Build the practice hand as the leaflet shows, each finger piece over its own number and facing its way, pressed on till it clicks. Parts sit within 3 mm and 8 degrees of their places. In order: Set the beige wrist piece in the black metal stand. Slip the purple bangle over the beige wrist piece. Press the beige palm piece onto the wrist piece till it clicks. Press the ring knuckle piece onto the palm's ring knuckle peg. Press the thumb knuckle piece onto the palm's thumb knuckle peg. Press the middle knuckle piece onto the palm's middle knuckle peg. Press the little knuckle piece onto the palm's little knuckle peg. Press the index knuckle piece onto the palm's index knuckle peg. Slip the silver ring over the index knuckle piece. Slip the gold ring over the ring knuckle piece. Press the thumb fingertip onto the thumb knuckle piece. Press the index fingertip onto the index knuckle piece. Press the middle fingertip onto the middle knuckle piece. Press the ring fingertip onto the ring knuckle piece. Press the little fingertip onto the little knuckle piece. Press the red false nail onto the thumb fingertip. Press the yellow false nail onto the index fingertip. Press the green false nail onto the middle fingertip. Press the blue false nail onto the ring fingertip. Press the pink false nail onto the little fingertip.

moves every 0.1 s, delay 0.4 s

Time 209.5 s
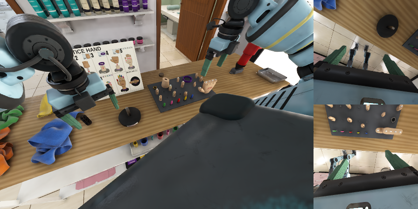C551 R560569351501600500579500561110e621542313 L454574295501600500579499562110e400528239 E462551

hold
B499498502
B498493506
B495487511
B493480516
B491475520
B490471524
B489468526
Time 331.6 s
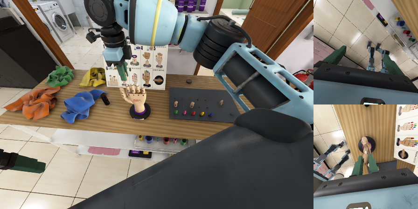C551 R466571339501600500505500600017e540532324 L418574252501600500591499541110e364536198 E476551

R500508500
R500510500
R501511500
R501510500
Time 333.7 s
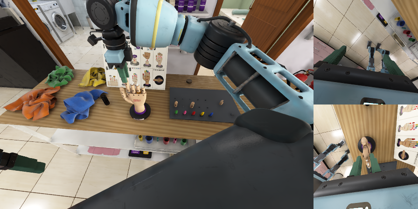C551 R468569339501600500504500600025e542530324 L418574252501600500591499541110e365536198 E476551

R546526503
R546526503
R546526503
R546526504e546510492
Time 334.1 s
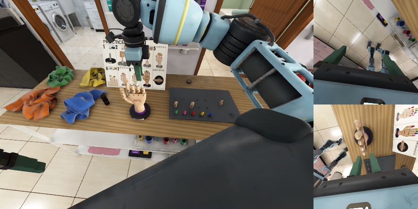C551 R487574341501600500504500600028e561533327 L418574252501600500591499541110e364536198 E476551

R546526504499501500500
R546525503
R546526503
R546526504
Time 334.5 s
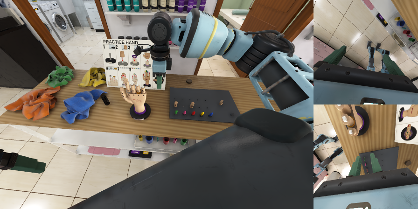C551 R508585342501600500504500600028e582539325 L418574252501600500591499541110e364536198 E476551

R546526504
R545525503500501500500
R545525503
R540525503
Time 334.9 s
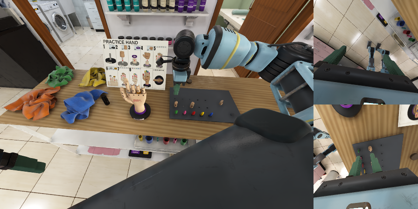C551 R528597344501600499505501600028e601545318 L418574252501600500591499541110e364536198 E476551

R530526503
R518520501
R508509500
hold
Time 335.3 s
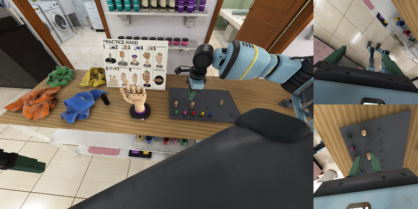C551 R548608345501600499506501600028e615548309 L418574252501600500591499541110e364536198 E476551

hold
hold
R500509501500501500500e498498502
R500518501500502500500e499502501
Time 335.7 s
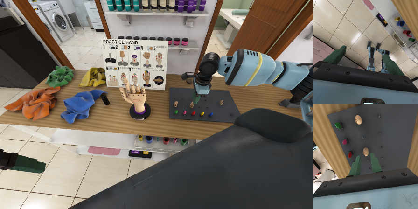C551 R553613345501600499506501600028e618549306 L418574252501600500591499541110e364536198 E476551

R500523500e497506502
R500524499
R499518500
R500511500
hold
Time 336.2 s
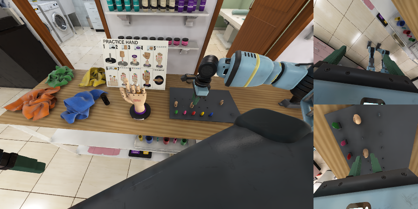C551 R553618345501600499508501600028e617550307 L418574252501600500591499541110e364536198 E476551

R500501500
R500500500500500500472
hold
R500500500
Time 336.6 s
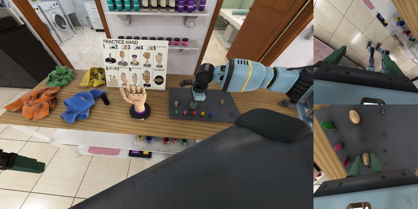C551 R553625345501600499508501600028e617552307 L418574252501600500591499541110e364536198 E476551

hold
hold
hold
R500485500
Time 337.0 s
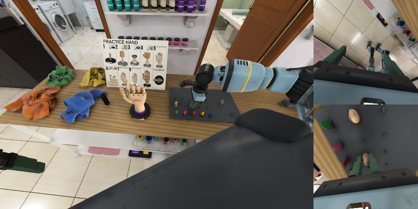C551 R553625345501600499508501600018e617552307 L418574252501600500591499541110e364536198 E476551

R497469500
R486462499
R474463497
R465467497500499499500
R459471497e472491521
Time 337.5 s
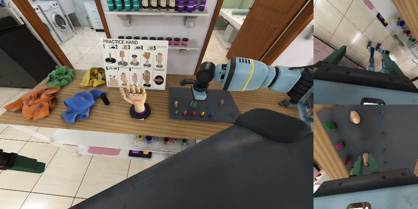C551 R552619345501600500508500600017e617550307 L418574252501600500591499541110e364536198 E476551

R457473497500499500500e466490522
R457473497e466490520
R457473496
R457474496500499500500
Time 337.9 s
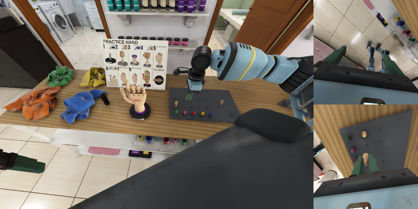C551 R538604344501600500507500600017e608547314 L418574252501600500591499541110e364536198 E476551

R457473496
R458473496
R457473497500499500500
R457473497e457484507
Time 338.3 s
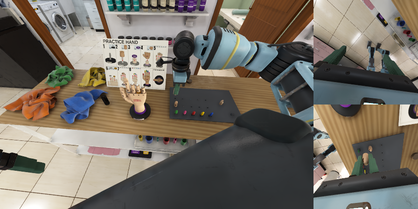C551 R518592342501600500506500600017e592542322 L418574252501600500591499541110e364535198 E476551

R457474496e457483504
R457473496e457483501
R457473496500499500500e456483498
R459475497
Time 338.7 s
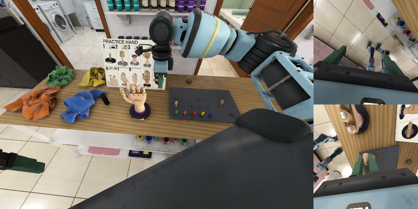C551 R499580341501600499505501600017e573536327 L418574252501600500591499541110e364535198 E476551

R465482497
R473489498
R485496499
R496499500500499501500
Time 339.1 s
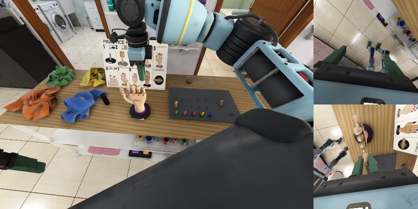C551 R482569340502600499504501600017e558531327 L418574252501600500591499541110e364536198 E476551

R500500500
hold
R500503500
R500513500
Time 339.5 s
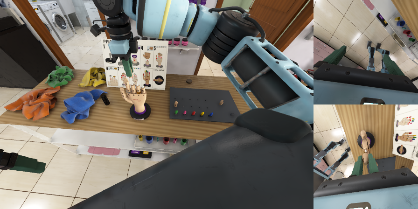C551 R473565339501600499504501600017e546528324 L418574252501600500591499541110e365536198 E476551

R500522500
R500521500501500500500
R500514500
R500510500500500500500
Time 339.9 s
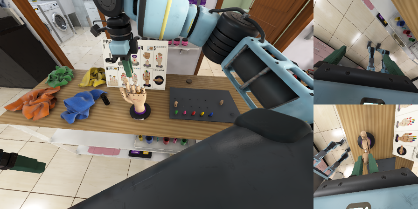C551 R473568339501600499503501600017e546529325 L418574252501600500591499541110e364536198 E476551

R500508500
R500510500e502500500
R500512500e501501500
Re499506501
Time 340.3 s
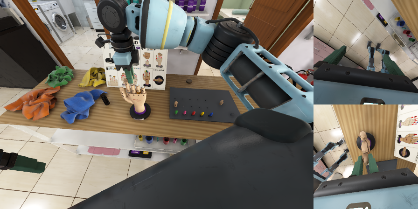C551 R473575339501600500503500600017e547533326 L418574252501600500591499541110e364536198 E476551

hold
R501502500
R501499500
R500498500
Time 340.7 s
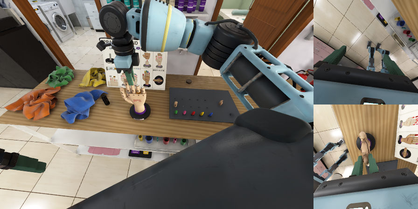C551 R472577339501600500503500600017e547533326 L418574252501600500591499541110e364536198 E476551

hold
hold
R500498500500500500510
R500498500500500500508
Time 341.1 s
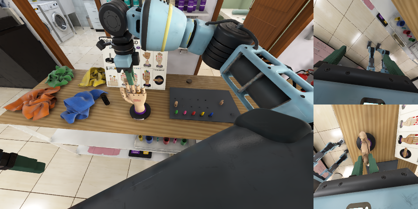C551 R473576339501600499503500600017e547533325 L418574252501600500591499541110e365536198 E476551

hold
hold
R500493500
R500478500
